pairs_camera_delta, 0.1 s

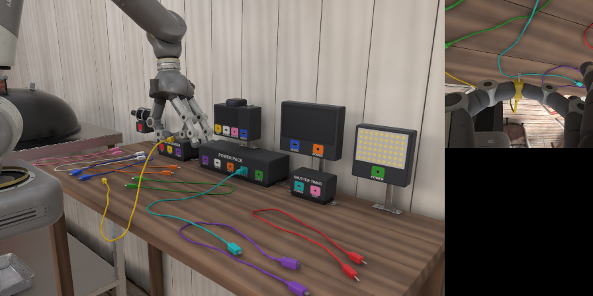R -126 -21 954, 5 100 7, 83 -1 -55, 6, tips 0 -16 157, 30 97 176, 0 13 159, -30 94 176. Base. Camera 392, 0 -97 -25

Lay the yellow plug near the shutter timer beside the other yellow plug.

position x=-52 y=-19 z=+13 rotation rx=-0.6 ry=-14.7 rz=-4.1 grip=-6 thumb thumb_x=+0 thumb_y=+13 thumb_z=-8 index index_x=+0 index_y=+0 index_z=+0 middle middle_x=+0 middle_y=-22 middle_z=-13 ring ring_x=+0 ring_y=+0 ring_z=+0 | base forward=+0 left=+0 turn_left=+0.0
